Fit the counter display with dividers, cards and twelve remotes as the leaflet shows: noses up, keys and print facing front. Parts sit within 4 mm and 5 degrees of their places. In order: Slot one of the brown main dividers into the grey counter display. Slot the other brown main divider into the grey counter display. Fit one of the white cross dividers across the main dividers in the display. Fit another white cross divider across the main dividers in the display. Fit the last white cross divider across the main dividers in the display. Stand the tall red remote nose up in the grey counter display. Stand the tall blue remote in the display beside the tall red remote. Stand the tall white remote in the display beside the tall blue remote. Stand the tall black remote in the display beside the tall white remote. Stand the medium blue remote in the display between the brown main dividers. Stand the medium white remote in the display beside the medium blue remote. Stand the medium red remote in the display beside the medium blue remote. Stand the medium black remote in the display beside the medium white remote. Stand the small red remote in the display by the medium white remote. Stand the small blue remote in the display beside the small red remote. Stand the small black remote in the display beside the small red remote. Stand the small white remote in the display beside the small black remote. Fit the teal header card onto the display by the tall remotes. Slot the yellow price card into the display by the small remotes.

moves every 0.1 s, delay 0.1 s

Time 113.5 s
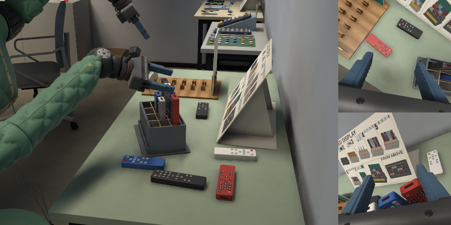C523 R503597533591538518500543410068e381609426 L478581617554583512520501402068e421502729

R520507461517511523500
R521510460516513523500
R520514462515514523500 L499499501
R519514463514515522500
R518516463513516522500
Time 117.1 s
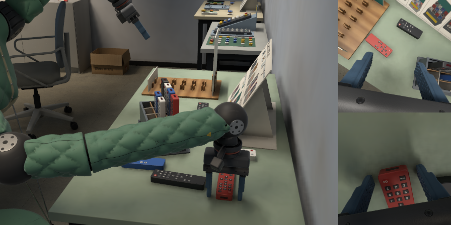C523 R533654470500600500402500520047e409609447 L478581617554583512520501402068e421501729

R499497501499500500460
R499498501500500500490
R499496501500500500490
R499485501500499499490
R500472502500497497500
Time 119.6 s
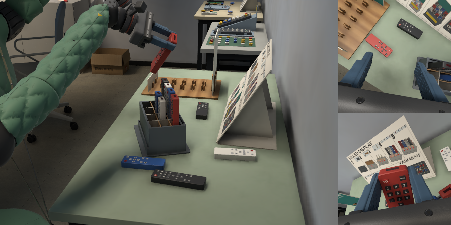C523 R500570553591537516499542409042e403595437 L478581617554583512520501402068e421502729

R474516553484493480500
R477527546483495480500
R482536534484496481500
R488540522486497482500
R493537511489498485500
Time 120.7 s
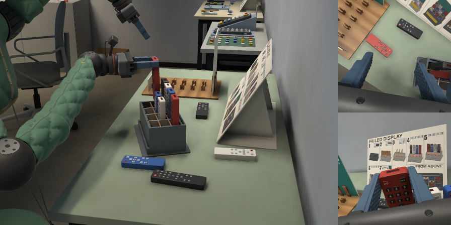C523 R489593576598500519519500402042e406613446 L478581617554583512520501402068e421502729

hold
R499499499
R498499498
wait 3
R499500501
R499503501
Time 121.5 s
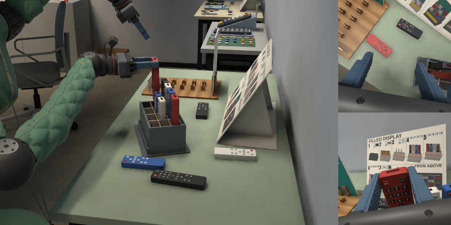C523 R489594576598500519519500402042e406613445 L478581617554583512520501402068e421502729

R499508500
R499514500
R499521501498500499500e496510501
R498526502497500499500e496511502
R498529502497500499500
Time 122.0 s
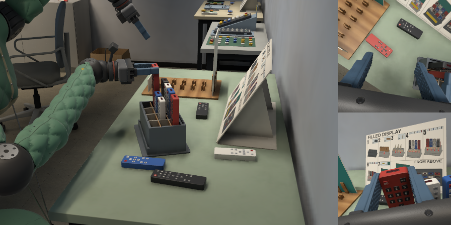C523 R489602576598500518518498402042e404618445 L478581617554583512520501402068e421502729

R498528501498500500500
R499523500
R499519499
R499515498502500500500
R499510498503500500500
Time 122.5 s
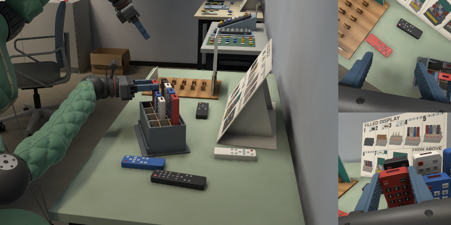C523 R488616576598501518518496402042e400625446 L478581617554583512520501402068e421502729

R499505499503500500500
R499502499502500500510
R499500500500500500503
hold
hold
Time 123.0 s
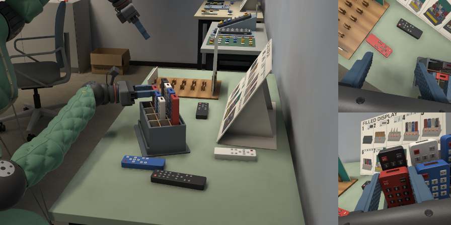C523 R489618576598500518518500402051e399627446 L478581617554583512520501402068e421502729

hold
hold
hold
hold
hold
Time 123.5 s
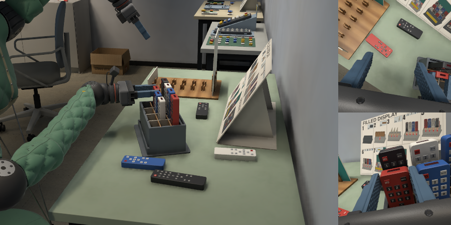C523 R489618576598500518518499402045e399627446 L478581617554583512520501402068e421502729

hold
hold
hold
hold
hold
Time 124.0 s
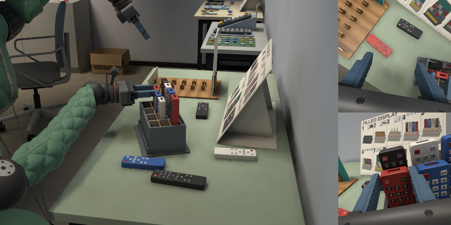C523 R489618576598500518518499402045e399627446 L478581617554583512520501402068e421502729

R499498500500500500460
R499498500500500500460
R499498500500500500460
R499499500500500500490
R499498500500500500490
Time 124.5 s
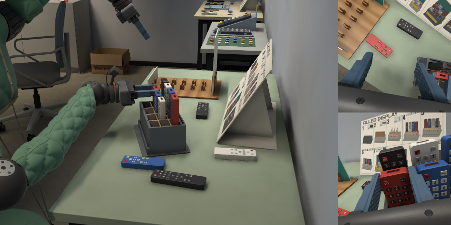C523 R489618576598500518518500402042e399626446 L478581617554583512520501402068e421502729

R499497500500500500490
R498496499
R496497498
R495498498
R497500499
R499501500500500500510
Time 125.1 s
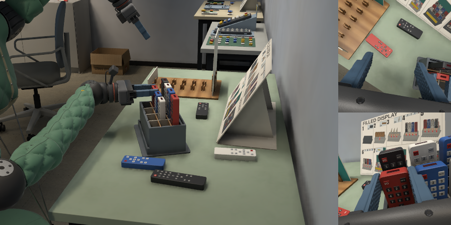C523 R487618575598501518518500402042e399626445 L478581617554583512520501402068e421502729

R499500501500500500503
hold
R499499500
hold
hold
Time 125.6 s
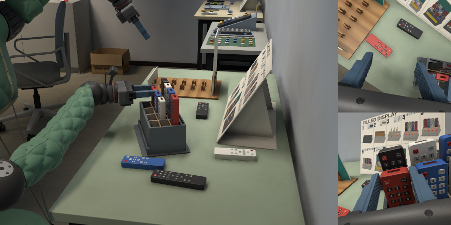C523 R487618575598501518518500402045e398626445 L478581617554583512520501402068e421502729

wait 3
R499498500500500500460
R499498500500500500460
R499498500500500499460
R499499500500500499490
R499498500500500500490
R499497500500500500490
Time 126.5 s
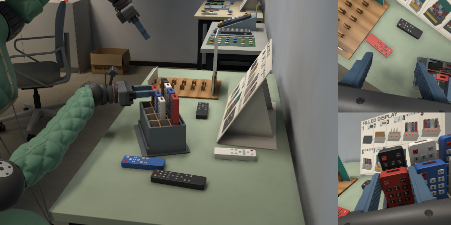C523 R488618575598500518518499402042e398626445 L478581617554583512520501402068e421502729

R499496501
R501497502
R501498502
R500500501
R499501500500500500510
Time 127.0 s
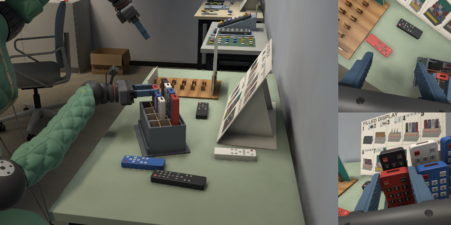C523 R488618576598500518518499402042e399627445 L478581617554583512520501402068e421502729

R499500500500500500503
hold
hold
hold
hold
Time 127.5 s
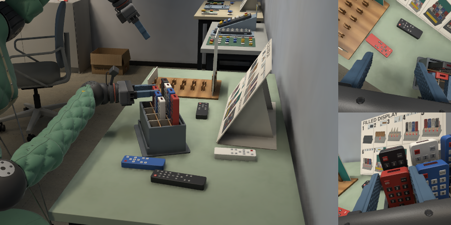C523 R488618576598500518518499402045e399627446 L478581617554583512520501402068e421502729

hold
hold
hold
hold
R499489500
R499478499
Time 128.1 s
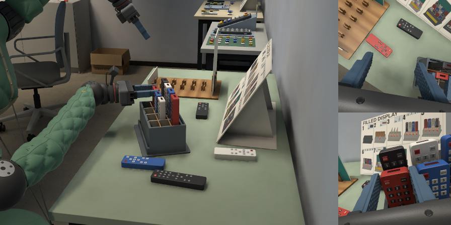C523 R488618576598500518518499402045e399626445 L478581617554583512520501402068e421502729

R499469496500501504500e510478498
R499466489501503509500e509471493
R499475468501505516500e496465481
R499489446501507523507e480463468
R498502434501509526500e471464463
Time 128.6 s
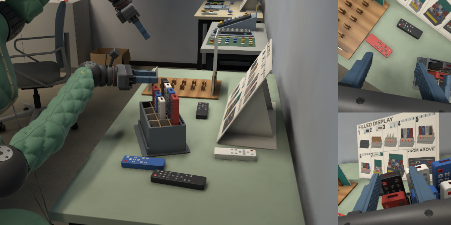C523 R488605566598517513513503401045e398610437 L478581617554583512520501402068e421502729

R497511432501509527500
R497517435501508527500
R497520436502508527500
R497523437502509528500
R496525440501509527500
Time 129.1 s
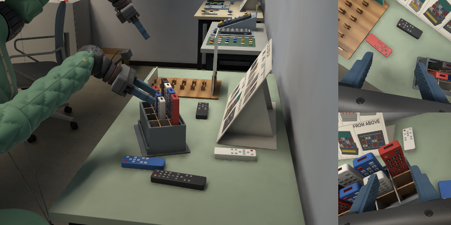C523 R487613529578562500494508401052e380596421 L478581617554583512520501402068e421502729

R497527441501508527500
R497531442501508527500
R498532450501508525500
R499532460501507522500
R500528474500505517500
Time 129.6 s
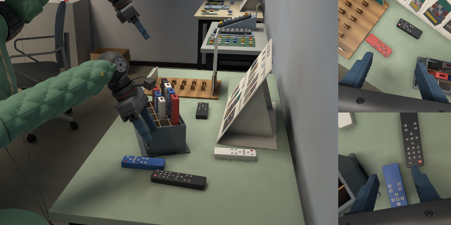C523 R486630499540592494476504403052e372593417 L478581617554583512520501402068e421502729

R500521487500504512500
R500510496500502506500
hold
R499498501499500500500
hold
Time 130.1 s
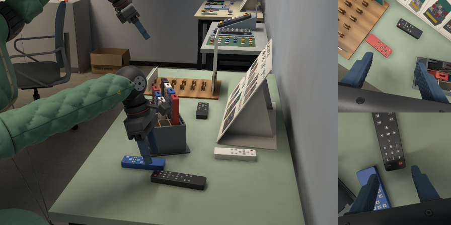C523 R486638493525597493471501404052e374595418 L478581617554583512520501402068e421502729

R500501501
R504514500
R508527499e508509506
R508529498
R506524498500501500500
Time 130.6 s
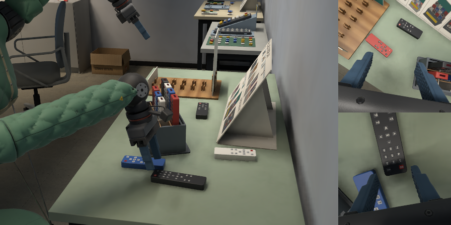C523 R489646493525597492471500404052e375597419 L478581617554583512520501402068e421501729

R503518499
R502510500500500500460
R501504501500500500460
R500500501499500499460
R499500501499500499490
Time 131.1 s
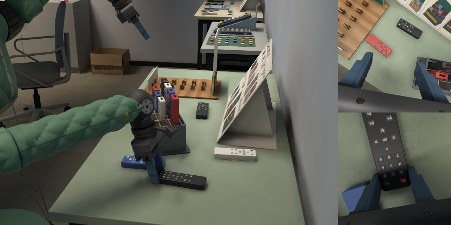C523 R490653492525597492470500405042e376599420 L478581617554583512520501402068e421501729

R499498501500500500490
R499488502502501500490
R499477503504504500500
R499471506511511499500
R499470510518518499500
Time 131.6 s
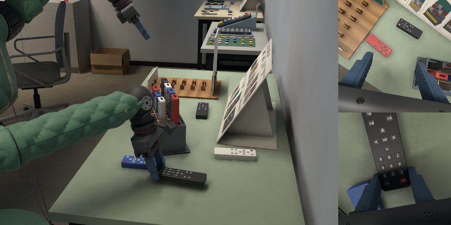C523 R490648493525597496466505406042e375598419 L478581617554583512520501402068e421501729

R500471513522521499500
R501472515522522499500
R501473517522521498500
R501472519523521498500e493502497
R500473519522521499500
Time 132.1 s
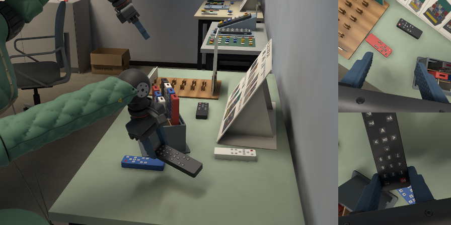C523 R491633500531592524434539436042e369599417 L478581617554583512520501402068e421502729

R501472519522522499500
R502473519522521498500
R502473519523521498500
R501474519523522499500
R501474519522521499500
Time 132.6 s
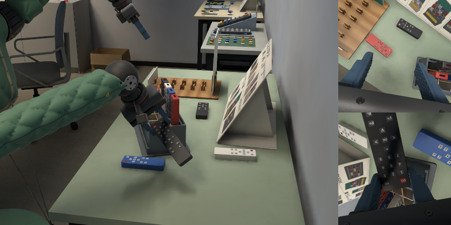C523 R492619510547576544419557488042e364601415 L478581617554583512520501402068e421502729

R502474520522521498500
R502474520522522498500
R502475519522521499500
R502475519522521498500
R502476519522521498500
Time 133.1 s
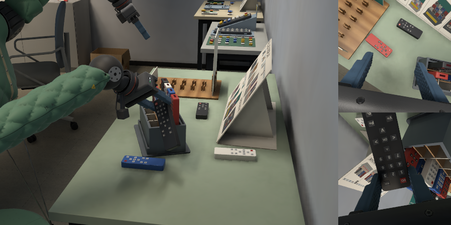C523 R494606520568556548427552543042e362605415 L478581617554583512520501402068e421502729

R501476519522522499500
R501477519522522499500
R502478520522522498500
R502481521522522498500
R501485521522521499500
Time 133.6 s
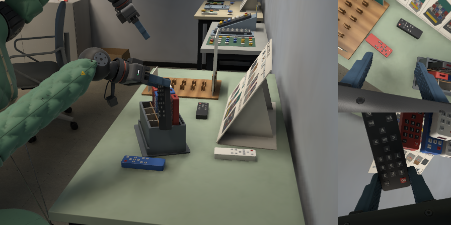C523 R495595530587535535455526585042e371620424 L478581617554583512520501402068e421502729

R500496517520520499500
R500506512517517499500e516542531
R500506506510510499500e508525519
hold
hold
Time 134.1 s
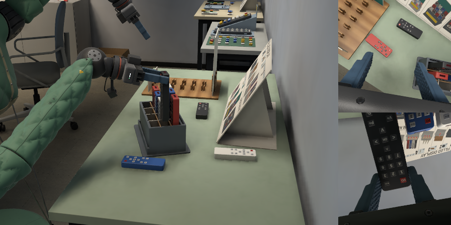C523 R496594536595526518481500598042e378636435 L478581617554583512520501402068e421502729

R498499501500500500500
R499499501
hold
R499502501
R499507501500501500500
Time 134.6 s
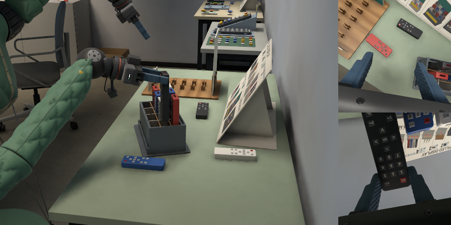C523 R496595536595526518481500598042e378636435 L478581617554583512520501402068e421502729

R499512501
R499516501
R499521499502500500500
R499526498503500500500
R499529499503500500500e486514501
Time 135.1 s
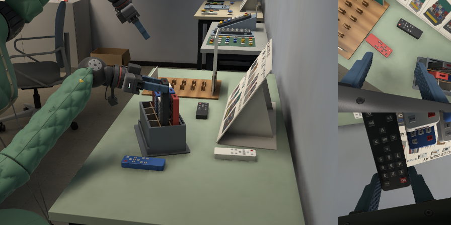C523 R496604536595526518482498598042e372643436 L478581617554583512520501402068e421502729

R499527500e488513502
R499524501e490512503
R499519502
R499515502498500500500
R498511502497500500500
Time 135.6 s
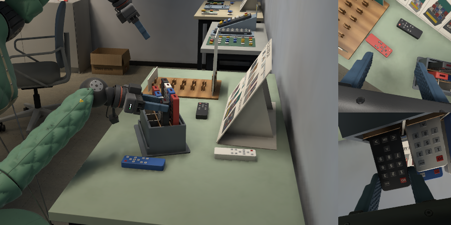C523 R496618536595526518482496598042e367648437 L478581617554583512520501402068e421502729

R498505502497500500500
R499501501498500500510
R500500501499500500503
R500500500
hold
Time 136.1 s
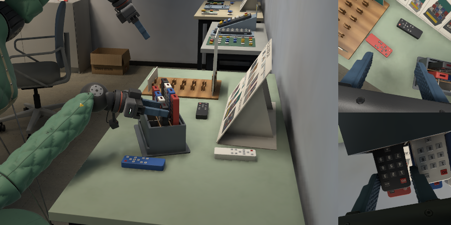C523 R496621536595526518482500598051e366648437 L478581617554583512520501402068e421502729

hold
hold
hold
hold
hold
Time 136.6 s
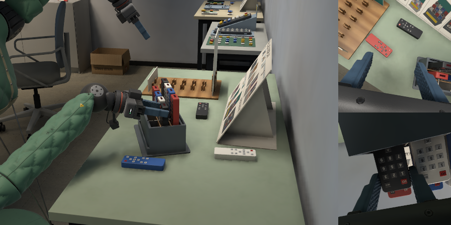C523 R496621536595526518482500598045e366648437 L478581617554583512520501402068e421502729

hold
R499498502
hold
hold
hold
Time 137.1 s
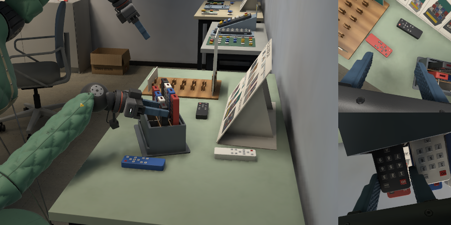C523 R496621536595526518482500598045e367648437 L478581617554583512520501402068e421502729

hold
hold
R499490501
R499480501
R499471500500500502500
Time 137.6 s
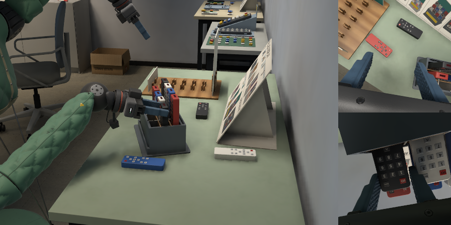C523 R496618536595526517482500598045e368647437 L478581617554583512520501402068e421502729

R499465496499500505500 L500500501499499500500
R502461484498500512500 L503509502498494501500
R505459471497500518523 L508521502497487503500
R506461459496500521500e518443481 L516534501496480505500e525512478
R506465453495500523500 L521544501495474506500e531517474
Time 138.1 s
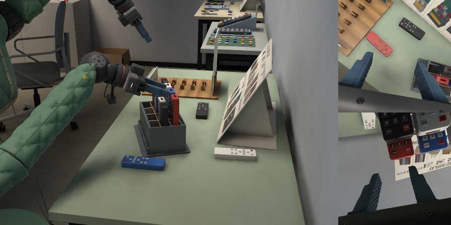C523 R497599527588546516482499598062e378625429 L481587617550585516533499406068e427505724

R506469451495500523500 L520548502494471506500e532523476
R506470452496499522500 L518550503493471506500e531528479
R504473457497500520500 L514552505493471506500e529532482
R503477463497500517500 L510552505493471506500e527534485
R502484473497500512500 L506552505493472506500e524535488
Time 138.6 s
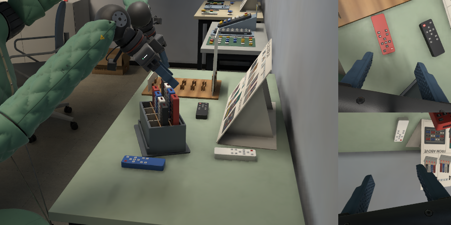C523 R501584501563577512482499598068e384604425 L491616618526593527577496437068e441518715

R501489482498500508500 L503550505494473505500
R500495492 L500540504495478504500
L499528503496485503500
L499513503498492502500
L499503502
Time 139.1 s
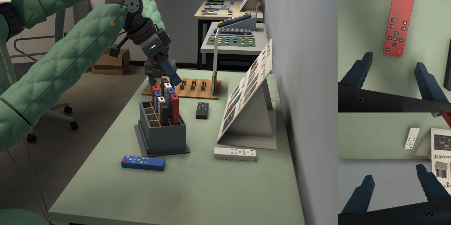C523 R502581494555583511482499598068e385601425 L493638620507596525596500473068e447531714

hold
hold
hold
hold
R500498502
hold
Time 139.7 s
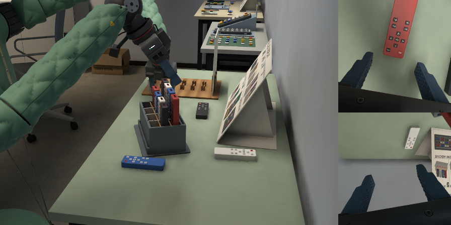C523 R502581494555583511482499598068e385601426 L493638620507597525596500474068e447531714

hold
hold
L500514505499501500500
L500529510
L501531511500501499500e508527502
